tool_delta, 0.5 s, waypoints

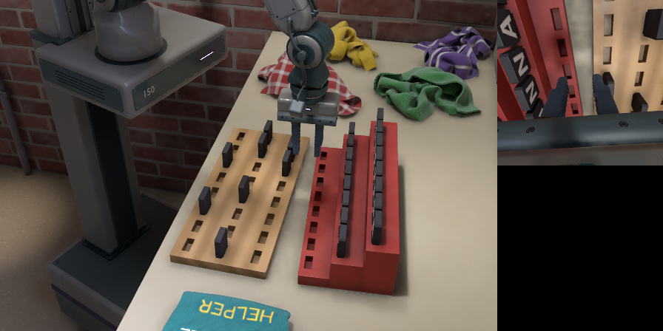R 97 698 953, 1 100 -1, -97 1 23, 30. Base. Camera 821, -2 61 79, 100 3 0

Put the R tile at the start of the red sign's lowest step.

R403545525500499502500 B500500500
